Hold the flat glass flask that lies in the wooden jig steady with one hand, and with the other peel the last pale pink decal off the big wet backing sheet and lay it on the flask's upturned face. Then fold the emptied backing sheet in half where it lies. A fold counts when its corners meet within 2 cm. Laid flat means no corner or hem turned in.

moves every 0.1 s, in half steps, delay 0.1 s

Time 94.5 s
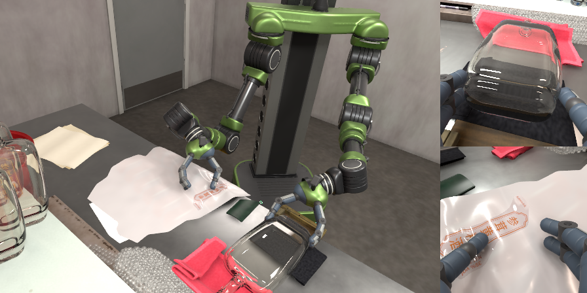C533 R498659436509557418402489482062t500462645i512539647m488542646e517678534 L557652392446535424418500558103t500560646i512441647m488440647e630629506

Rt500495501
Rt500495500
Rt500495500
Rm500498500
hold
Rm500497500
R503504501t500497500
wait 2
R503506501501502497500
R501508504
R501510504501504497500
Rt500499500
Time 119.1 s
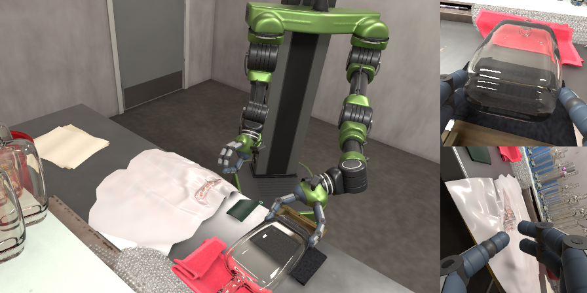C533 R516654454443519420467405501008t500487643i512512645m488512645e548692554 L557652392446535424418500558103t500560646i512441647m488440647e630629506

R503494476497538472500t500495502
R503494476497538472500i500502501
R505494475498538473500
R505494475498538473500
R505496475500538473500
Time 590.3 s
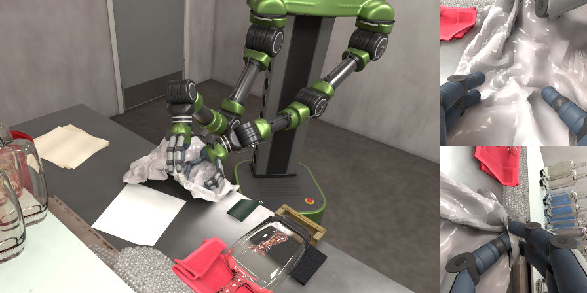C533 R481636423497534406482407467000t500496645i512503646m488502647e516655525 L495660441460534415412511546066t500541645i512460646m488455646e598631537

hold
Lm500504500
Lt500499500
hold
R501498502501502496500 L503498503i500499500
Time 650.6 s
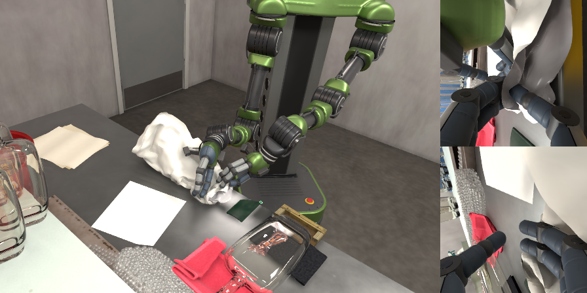C533 R497654423479551417512586550014t500483645i512514646m488514645e540674552 L515655435416538461528592527000t500504646i512496647m488495647e608622522

Ri500503501
Ri500503501m500505502
Ri500503501m500506502 L503496503
Ri500504501m500507502
hold
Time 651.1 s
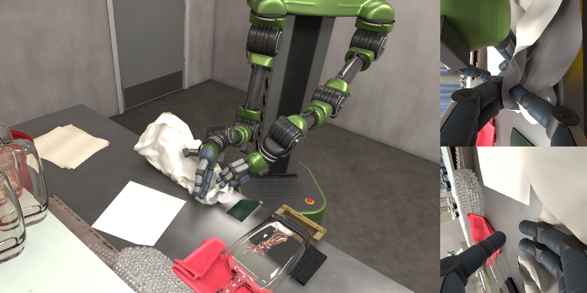C533 R497655423479551417513586550014t500483645i512515647m488513646e541675553 L515655435416538461528592527000t500504646i512497647m488495647e608622522

Rm500507501
Rm500506501
hold
Ri500504500
hold
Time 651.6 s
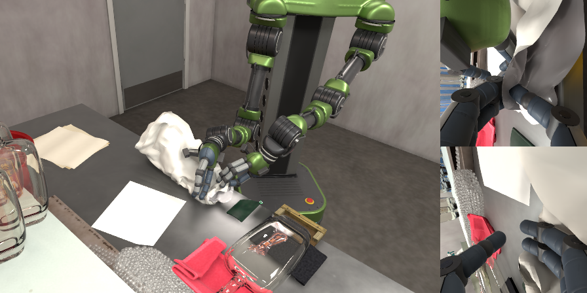C533 R497655423479551417513586550016t500483645i512516647m488516647e540675552 L515655435416538461528592527000t500504646i512497647m488495647e608622522

hold
L508498504
Ri500503501 L515498506
Rm500503500 L520498508
L522498510
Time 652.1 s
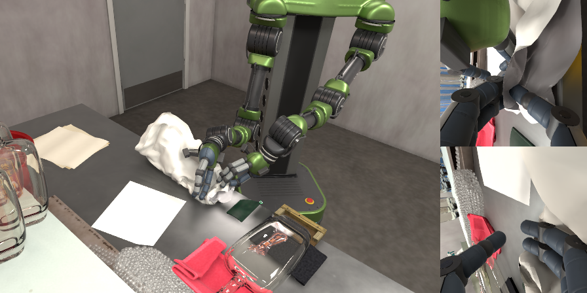C533 R497655423479551417513586550017t500483645i512516646m488517647e541675552 L515655436416538461528592527000t500504646i512497647m488495647e609623522

Ri500502501 L524498509
L524498509
Rm500502501
Ri500501501
Ri500500501 L509496503
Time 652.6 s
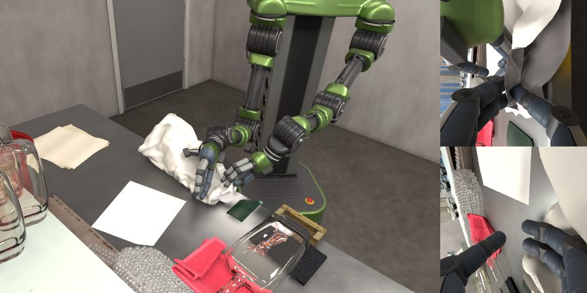C533 R497655423479552417513586550018t500483645i512518647m488517646e541675553 L518655437416537461528592527000t500504646i512496648m488495647e611628523

hold
hold
Ri500500499m500501501
hold
Ri500500499
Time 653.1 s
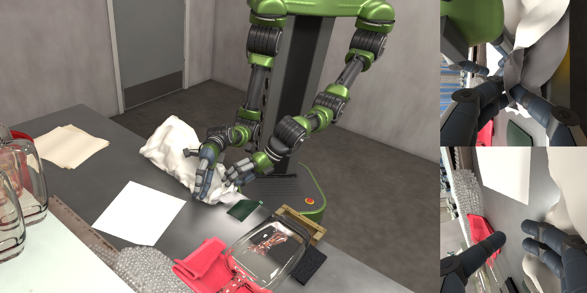C533 R497655423479552417513585550017t500483645i512517647m488517647e541675553 L519655437416537461528592527000t500504646i512496648m488495647e611628523

Rm500501500
hold
hold
L505496503
Ri500500501 L503494501t500486492i500512493m500511494
L503492501t500499497i500500497m500500498
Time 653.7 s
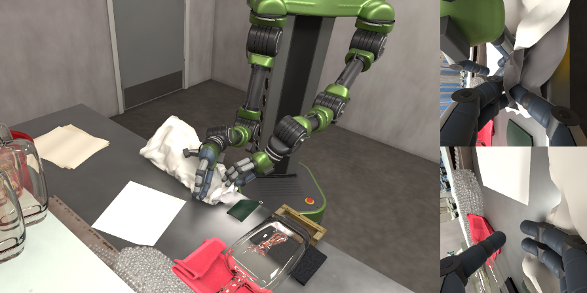C533 R497655423479552417513586550016t500483645i512516646m488516647e541675553 L519655437416537461528592527000t500504646i512496648m488495647e611629523

L503490501t500511500i500489499m500491500
Lt500514500i500487499m500489500
L503492503t500515501i500487500m500488501
L501496504t500507500i500493500m500494500
Ri500502500m500502500 Lt500502500i500498500
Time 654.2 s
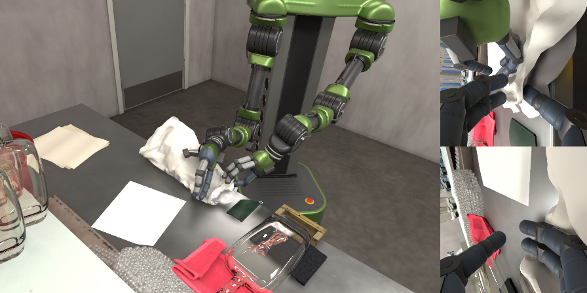C533 R497656423479551417512586550015t500483645i512515647m488516647e541675553 L519654437416537461528592527017t500518645i512484646m488484647e611628523

hold
R503500501m500503500 L501496502
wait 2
Ri500503500m500503501
hold
L506498504t500506500i500494500m500494500
Ri500503501 L516496510t500509500i500491500m500491500
L528494514
L535492518
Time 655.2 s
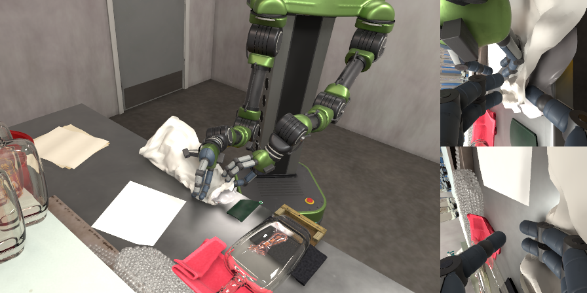C533 R497655423479551417512586550016t500483645i512515646m488516646e541675553 L520653437416538461528592527027t500523645i512479646m488479646e612629524

Ri500503501 L538492519499498503500
L535500522493494511500
L531508525487488519500
Rm500502501 L528516529481486525500
L527518531480484528500
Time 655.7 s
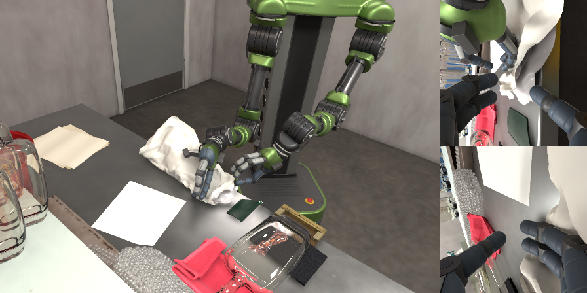C533 R497655423479551417512586550016t500483645i512516646m488516646e540675553 L526653441416533458524594525036t500527645i512474646m488474646e617640528

Ri500503501 L525518532478482528500
Rm500502501 L524516530480482528500
L518510522483488520500
L511504513
hold
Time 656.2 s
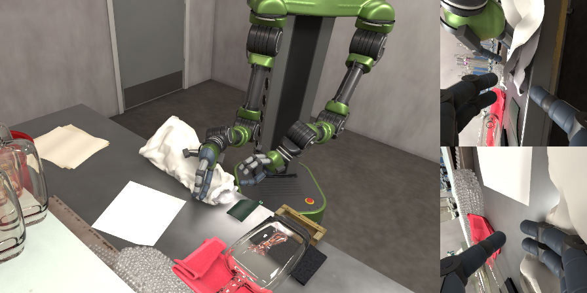C533 R497655423479551417512586550016t500483645i512516647m488516647e540675553 L531656446417511445504599514036t500527645i512474646m488474646e625656542

hold
hold
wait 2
L497500497490502495500
L495500491480504490500
Rm500501500 L492500488472506486500
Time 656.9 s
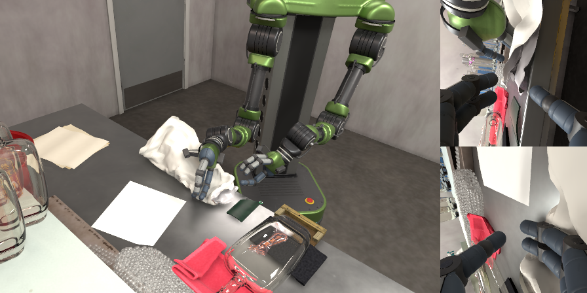C533 R497655423479551417512586550016t500483645i512516647m488516647e541675553 L531656446417509444503599511036t500527645i512474646m488474646e626658543

L491498486470506485500
L491498486470506485500
L489498487470506485500
L487498487477504488500
L484496489
